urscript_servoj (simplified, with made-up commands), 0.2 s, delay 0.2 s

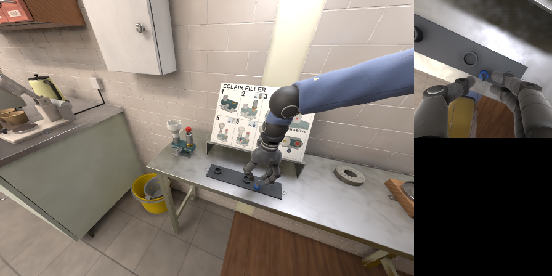R joints 127 37 -125 132 -64 15 -96, 572 -177 64, 0 0 -100, 9 -100 0, 32, tips 0 -28 177, 15 27 178, -15 26 178. Torso joints 642. Camera 143 4 562, 82 9 -57, 11 -99 0
servoj([2.2151, 0.6514, -2.1742, 2.3032, -1.1124, 0.2551, -1.6795])
rq_move(202)
set_thumb([0.000, -0.028, 0.177])
set_index([0.015, 0.027, 0.178])
set_middle([-0.015, 0.026, 0.178])
set_torso([0.642])

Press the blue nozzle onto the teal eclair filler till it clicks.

servoj([2.1641, 0.6404, -2.2037, 2.3054, -1.0835, 0.1792, -1.6751])
set_index([0.015, 0.027, 0.179])
set_torso([0.643])
